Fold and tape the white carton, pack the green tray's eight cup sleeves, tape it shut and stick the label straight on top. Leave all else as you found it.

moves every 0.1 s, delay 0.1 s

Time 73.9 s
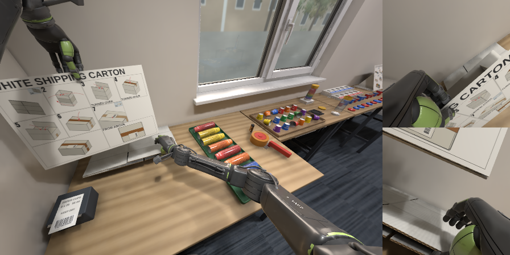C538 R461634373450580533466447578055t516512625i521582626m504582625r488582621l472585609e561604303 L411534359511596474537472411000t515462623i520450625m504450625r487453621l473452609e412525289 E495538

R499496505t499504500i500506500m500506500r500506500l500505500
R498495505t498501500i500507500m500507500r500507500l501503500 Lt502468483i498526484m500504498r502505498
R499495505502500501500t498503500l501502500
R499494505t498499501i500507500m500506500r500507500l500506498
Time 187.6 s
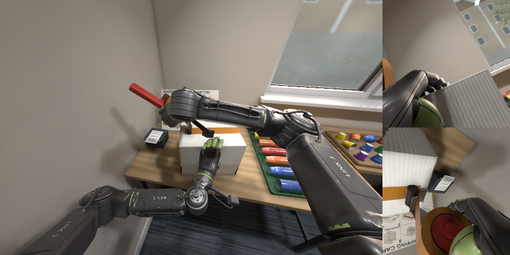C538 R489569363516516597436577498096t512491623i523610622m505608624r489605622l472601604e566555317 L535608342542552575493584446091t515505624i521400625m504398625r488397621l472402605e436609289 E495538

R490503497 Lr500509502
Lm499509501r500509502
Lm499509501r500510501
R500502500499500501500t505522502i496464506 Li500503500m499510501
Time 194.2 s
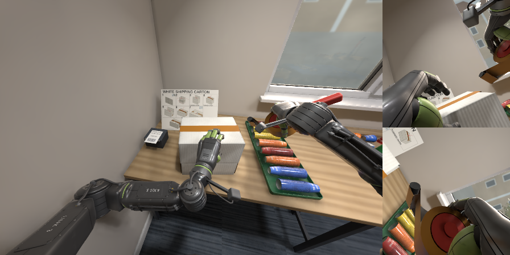C538 R598580356547583530505464593096t518491623i522611622m505608625r489604623l472601604e628577272 L533593339545552572494583444059t515486625i521421625m504404625r487403621l473416609e433603292 E495538

R541519491503529514500e506497488 L496483498l500504500
R540519491504529514500 L497484498t500500499i500501500m500501500l500499500
R539519491504529514500 L499485499t500489498i500507499m500505500r500502500l500498500
R537519491505529513500t493522501 L500485500t500499500i501500500m500508500r500509500l500501500
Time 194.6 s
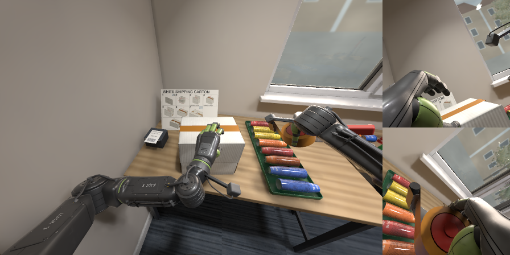C538 R618591351534593514557468576096t517491623i522611622m505608625r489604623l472601604e631576266 L532585338546552572494583444056t515485624i521423625m504405625r487403622l473418609e433600294 E495538

R535519491507528513500 L501486501501499501500m500512500r500512500
R533518491508528514500 L501487502i500496501m500512500r500512500e506490507
R530516491508526513500 L501488502500499501500t500498500i500501500m500500499r500511500
R526514492508524512500 L501489503500499501500t501483497i499509499m500500499
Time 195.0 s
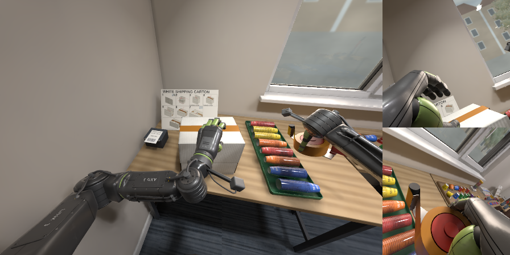C538 R632599348520597512586477546096t516492623i522611622m505608625r488604622l472601604e632577263 L532580339545552573494583445048t515483624i521423625m504417625r487415622l473420609e434597296 E495538

R523511494508522511500 L501490503500499501500t500499500i500501500m500501500
R519509495508519510500 L501491502500499501500t500506500i500497500m500507500
R515507495507516508500 L501491502500499501500t499510501
R513505495506513507500t496521501e501499497 L501491502501499501500m500504500
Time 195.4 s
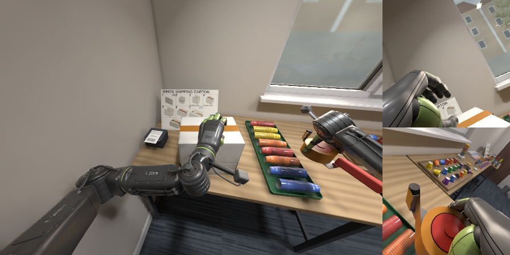C538 R642606346507598520599490513096t515492623i522611622m505608625r488604622l472601604e632578261 L533576341543553573493583444042t515479624i521425625m504419625r487422622l473420609e436594298 E495538

R509503497505509505500e501498498 L500492501
R504500498503505502500e500500500
Re500500500
Rt497521501m499485501 L499499499
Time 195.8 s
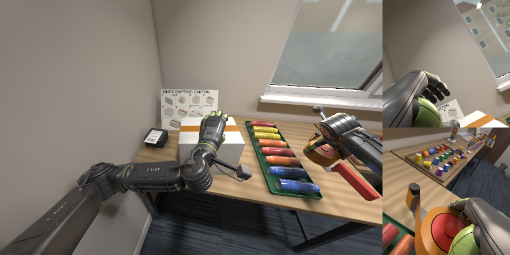C538 R647609346502596526600498497096t515492623i522611622m505608625r488604622l472601604e632578259 L533574342542553574493583445046t515483624i521423625m504423625r487422622l473420609e437593299 E495538

hold
hold
hold
R499497497
Rt498521501
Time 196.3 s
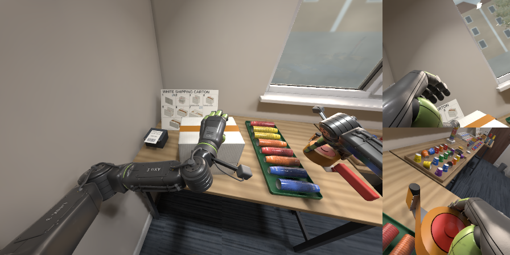C538 R647609346502596526600498497096t515492623i522611622m505608625r488604622l472601604e633578259 L534574342542553574493583445046t515483624i521423625m504423625r487422622l473420609e438593299 E495538

hold
hold
Le503504499
Le507518492
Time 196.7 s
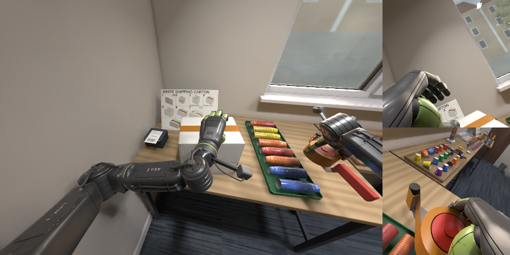C538 R647609345503596526600498497096t516492623i522611622m505608625r488604622l472601604e633578259 L534574342542553574493583445046t515483624i521423625m504423625r487422622l473420609e438593299 E495538

Le514532484
L499498498500500500500e518537479
Le521535477
Le522532476
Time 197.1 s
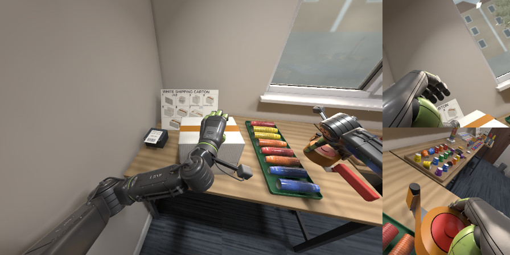C538 R647609345502596526600498497096t516492623i522611622m505608625r488604622l472601604e633578259 L534574342542553574492583444046t515483624i521423625m504423625r487422622l473420609e444608291 E495538

Le524530474
Le526527472
Le528524472
Le530521471
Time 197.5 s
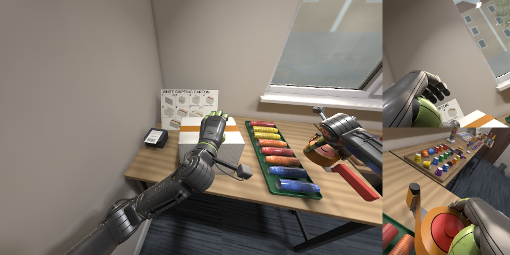C538 R647609346503596526600498497096t516492623i522611622m505608625r488604622l472601604e633578259 L534574342542553574492583444046t515483624i521423625m504423625r487422622l473420609e455620279 E495538

Le523514478
L498498499
hold
hold
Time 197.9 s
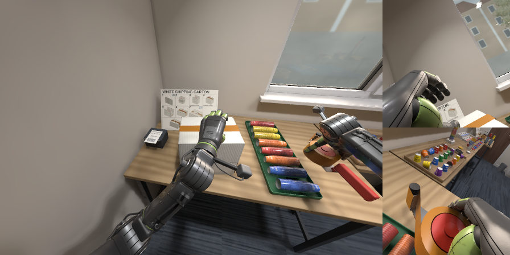C538 R646609346502596526600498497096t516492623i522611622m505608625r488604622l472601604e632578259 L533574342542553574493583444046t515483624i521423625m504423625r487422622l473420609e460624274 E495538

hold
hold
B503496499
B510487498
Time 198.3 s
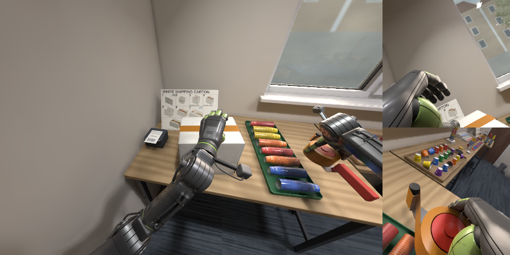C538 R647609346503596526600498497096t516492623i522611622m505608625r488604622l472601604e632578259 L533574342542553574493583445046t515483624i521423625m504423625r487422622l473420609e460624274 E495538

B518477496
R503501503499500500500 L504501503 B526468494
R502501503 B532459492
B535454491
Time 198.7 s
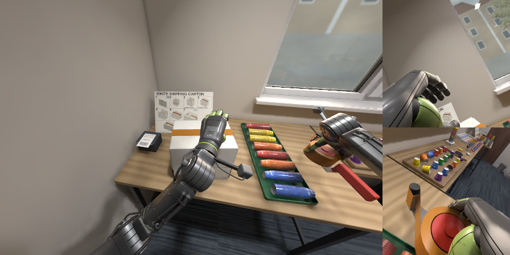C538 R647608346503596526600498497096t516492623i522611622m505608625r488604622l472601604e631578259 L534574343542553574493583445046t515483624i521423625m504423625r487422622l473420609e460624273 E495538

B537452491
B537452491
B536454491
B532459492
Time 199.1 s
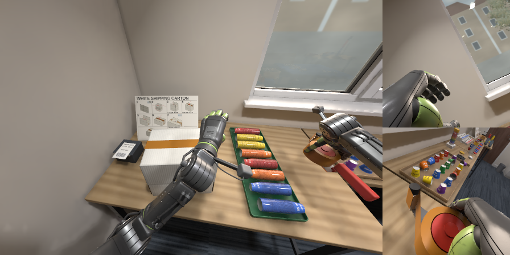C538 R646609345503597526600498497096t516492623i522611622m505608625r488604622l472601604e632578259 L533574342542553574493583444046t515483624i521423625m504423625r487422622l473420609e460624273 E495538

B527466493
B521474495
B513483497
B505493499
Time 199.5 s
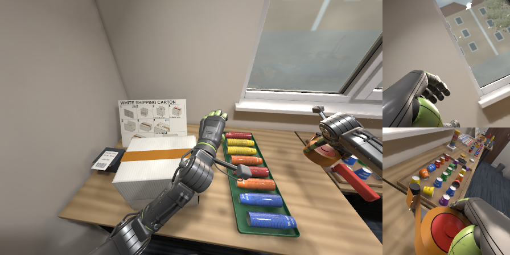C539 R645609345503597526600498497096t516492623i522611622m505608625r488604622l472601604e631577258 L533574341542553574493583444046t515483624i521423625m504423625r487422622l473420609e459624272 E495538

hold
hold
hold
hold
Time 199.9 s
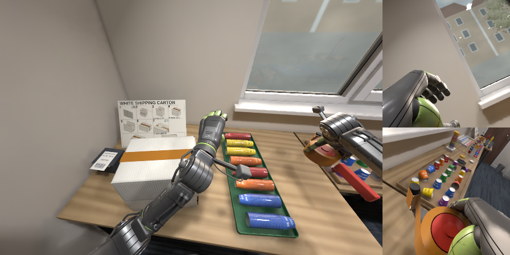C538 R646608346503597526600498497096t516492623i522611622m505608625r488604622l472601604e633578260 L533574342542553574493583445046t515483624i521423625m504423625r487422622l473420609e461624274 E495538

hold
hold
hold
hold
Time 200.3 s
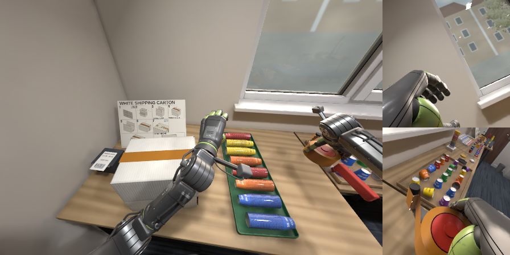C538 R646609346503597526600498497096t516492623i522611622m505608625r488604622l472601604e632578259 L534574342542553574493583444046t515483624i521423625m504423625r487422622l473420609e460624273 E495538

hold
R499502499 L482501499497502499500e477496510
R500507499 L464502499494504499500e461498509
R499508499 L452503499492506498500
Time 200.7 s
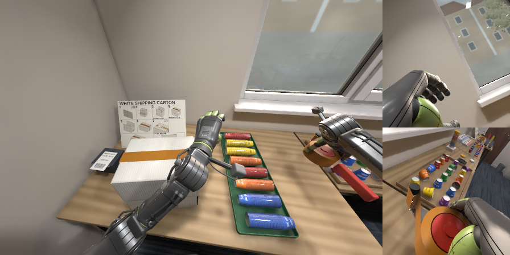C538 R646610346503597526600498497096t516492623i522611622m505608625r488604622l472601604e632578259 L528574342544555571492581442046t515483624i521423625m504423625r487422622l473420609e456623275 E495538

R499507498 L448503499492507497500
R499508498 L444502499491507496500
R500509498 L442501500491507496500
R500510498 L442502501491508495500
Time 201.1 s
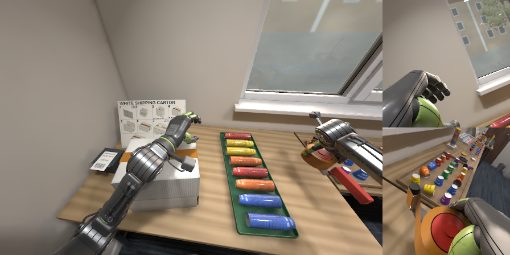C538 R647615346503597526600498497096t516492623i522611622m505608625r488604622l472601604e633579258 L506576342553561559490574433046t515483624i521423625m504423625r487422622l473420609e434622274 E495538

R500511498 L441502502490508494500
R499511498 L440501501490508493500
R499511498 L440501501491508491500
R500510498 L441502501492508490500
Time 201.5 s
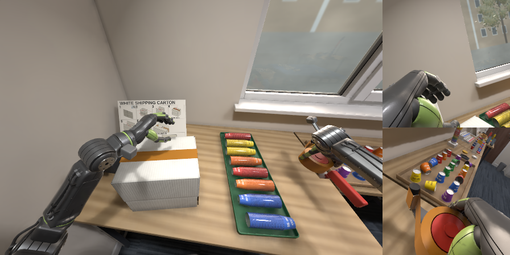C538 R647622345503597526600498498096t516492623i522611622m505608625r488604622l472601604e632581257 L477577342567562541488564424046t515483624i521423625m504423625r487422622l473420609e400612261 E495538

R500510498 L442502501493508489500e461479466
R500510498 L443504499495509486500e487500470
R500510499 L445508496497509484500e505517475
R500510499 L448514492500510483500e515525480
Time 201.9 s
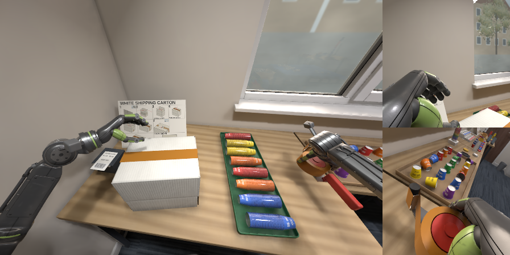C538 R648628346503597526600498498096t516492623i522611622m505608625r488604622l472601604e632583257 L453579342582550528490560421046t515483624i521423625m504423625r487422622l473420609e392610248 E495538

R500512498 L453519487503510481500
R500519498 L461525482506510481500
R499528499 L470531479508509482500
R498530499 L480534478508509484500
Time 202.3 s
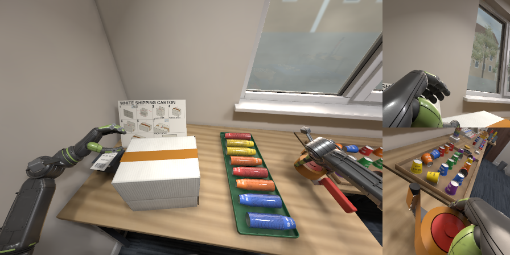C538 R648635345503597526600498497096t516492623i522611622m505608625r488604622l472601604e632586257 L437587336594527520496567426046t515483624i521423625m504423625r487422622l473420609e400619243 E495538

R499523499 L487535478509508486500
R499515499 L492532479508507488500
R499509499 L497529481507506490500
R499504498 L499525484507505493500
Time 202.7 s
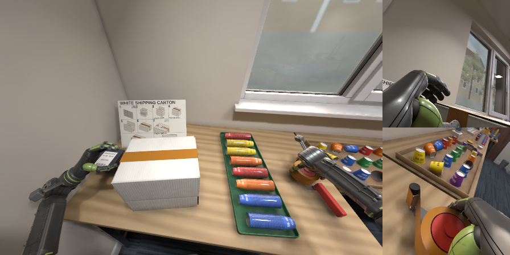C538 R648646346503596526600497497096t516492623i522611622m505608625r488604622l472601604e629592257 L431602327599504512505576436046t515483624i521423625m504423625r487422622l473420609e414629240 E495538

R499506498t502517502i499474506m500488501r501493502 L500520487506504495500
Rt499506502i499490504m500495501r500497501 L501511492503503497500
Rt499499500i499500500m500501500r500501500l500501500
Rt498498500i499502498m500503498r500503498l500502499 L502500499500501500500
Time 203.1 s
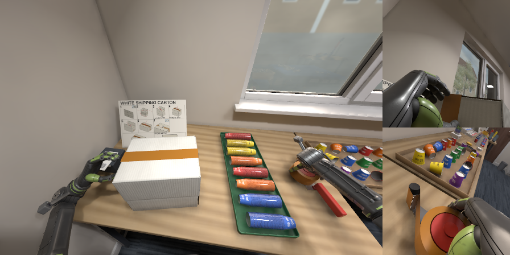C538 R649646346505596526600496497096t517487622i522613621m505609625r488605622l472601604e629592258 L431608323600498508507579440046t515483624i521423625m504423625r487422622l473420609e417631240 E495538

Rt499499500i500505497m500505497r500505497l500504498
R500502498500500502500t499491496i499511492m499515489r500514491l500515489
Rt504483489i499514488m499512491r500512493
R499499499t499484488i499509491m499508494r499510494
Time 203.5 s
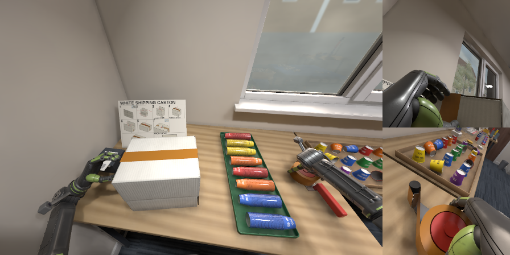C538 R648648345503597526600498497096t517477618i521624613m504621616r488617615l472611598e629592257 L431608323600498508506579440046t515483624i521423625m504423625r487422622l473420609e417631240 E495538

Rt497494495i500499500m499500500r499505497 L499499499
Rt497501500i500494505
Rl500504497
Rt500502501
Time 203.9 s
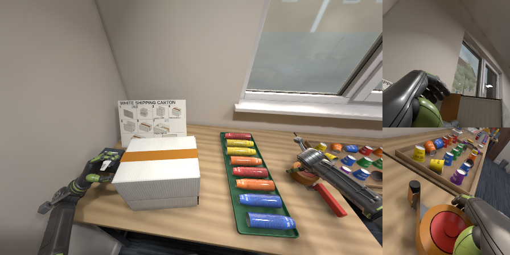C538 R648648346503597526600498497096t515471613i521622614m504622615r487622612l473613596e629592257 L431608323600498508506579440046t515483624i521423625m504423625r487422622l473420609e417631240 E495538

Rl499504497
Rl499504497 L499499499
hold
hold
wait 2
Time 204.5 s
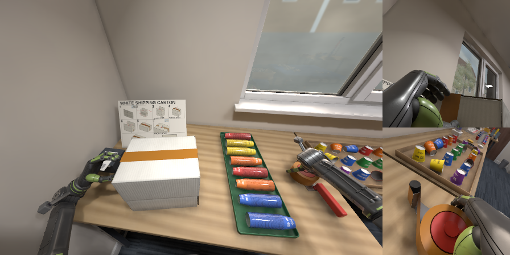C538 R648648346503597526600498497096t515472614i521621614m504621616r487622612l472617593e629592257 L431608323600498508506579440046t515483624i521423625m504423625r487422622l473420609e417631240 E495538

R500499500 L499500500
hold
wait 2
R500492499
R500484499
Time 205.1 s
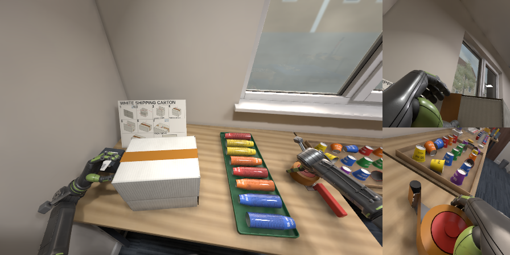C538 R648648346503597526600498498096t515472614i521621614m504621616r487622612l472617593e628593258 L431608323600498508506579440046t515483624i521423625m504423625r487422622l473420609e417631241 E495538

R499473499e506486500
R499465499e508481500
R499460499
R497461499500499501500t500503502i500494504m500494504r500494504l500494505 L499499499
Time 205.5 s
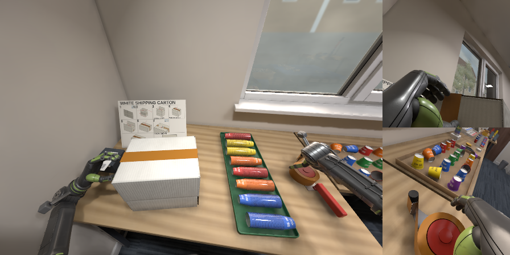C538 R648638346503597526600498497096t515472614i521621614m504621616r487622612l472617593e631587257 L431608323600498508506579440046t515483624i521423625m504423625r487422622l473420609e417631241 E495538

R482467500502491505500t500512507i500488508m500488508r500488508l500488509
R466475501504483509500i500488508m500488508r500488508l500489508
R457480501504481511500t500509505i500487507m500488506r500488506l500488507
R454481503504481512500t500505503i500486504m500488503r500487503l500489505
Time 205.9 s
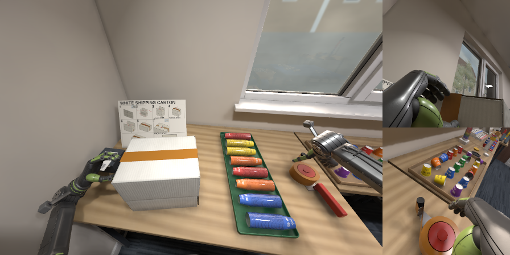C538 R638623346490595529599507514096t515483620i521610622m504610624r487610620l473602603e635576253 L431608323600498508506579440046t515483624i521423625m504423625r487422622l473420609e417631241 E495538

R453482505505482513500t500504502i500487502m500488501r500488501l500489505
R453483506506483513500t500513503i500488500m500488500r500488500l500487502
R452484506506483513500t500512502i500489500m500488500r500489500l499489501e502492497
R451486505506483513500t500510501i500488500m500488500r500488500l500497500
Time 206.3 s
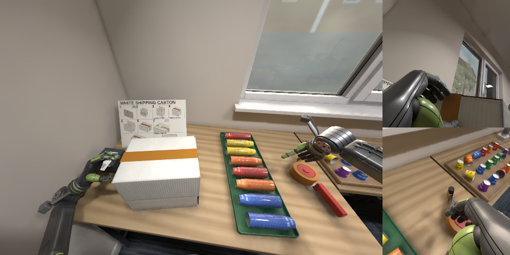C538 R619616348467590530590520538091t515490623i521594625m504596625r487596622l473587610e636572251 L431608323600498508506579440046t515483624i521423625m504423625r487422622l473420609e417631241 E495538

R451487505507484513500t500512500i500487500m500488500r500488500l500498500
R451489505508484513500t500512500i500494500m500489500r500489500
R452490504509484514500t500511500i500495500m500495500r500495500
R452492502509484514500t500511500i500497500m500496500r500497500
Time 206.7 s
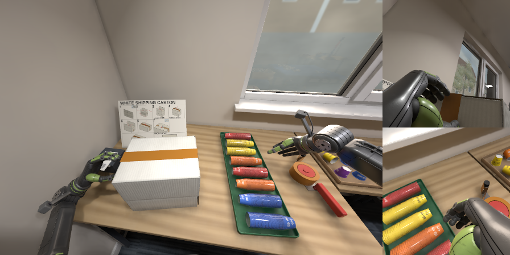C538 R596610351444578527573531561060t515506625i521580625m504581625r487581622l473581610e636575252 L431608323600498508506579440046t515483624i521423625m504423625r487422622l473420609e417630241 E495538

R452494499509485514500i500493500m500497500
R452495496510485514500t500503500i500499500m500498500
R453497493511485514500t501509499i500496499m500497499
R453498491512486514500t500501500i500502500m500501500
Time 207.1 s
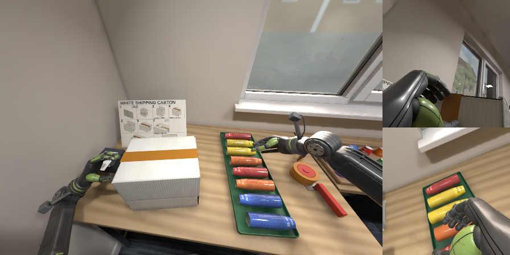C538 R572607350421558520545533583046t515516625i521576625m504577625r487578622l473580610e632587252 L431608323600498508506579440046t515483624i521423625m504423625r487422622l473420609e417630241 E495538

R454499487512487514500m500501500
R454500484512487513500
R455500482512488511500
R457501481512489510500
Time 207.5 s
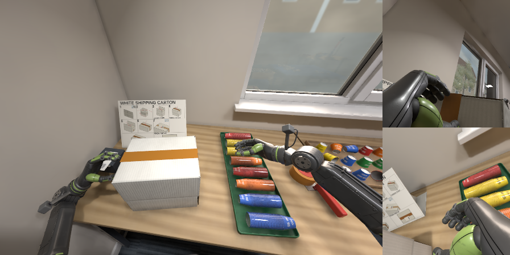C538 R551606344408538511521524595045t515517624i521577625m504577625r487578622l473580610e626600250 L431608323600498508506579440046t515483624i521423625m504423625r487422622l473420609e417630241 E495538

R460500481511490509500
R463500481510492507500
R467500483508493506500
R471500485507494505500
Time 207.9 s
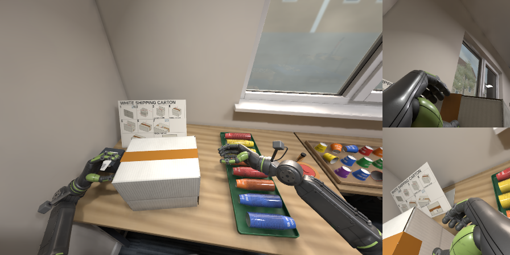C538 R533607336403526503505510599045t515517625i521577625m504577625r487578622l473580610e620610248 L431608323600498508506579440046t515483624i521423625m504423625r487422622l473420609e417630241 E495538

R476499487506496504500
R480499489505497503500
R488499493
hold
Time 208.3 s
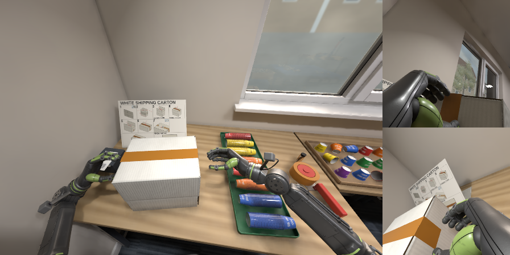C538 R524607331402521499499502600045t515517625i521577625m504577625r487578622l473580610e616614247 L431608323600498508506579440046t515483624i521423625m504423625r487422622l473420609e417630241 E495538

hold
hold
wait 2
R501500500
hold
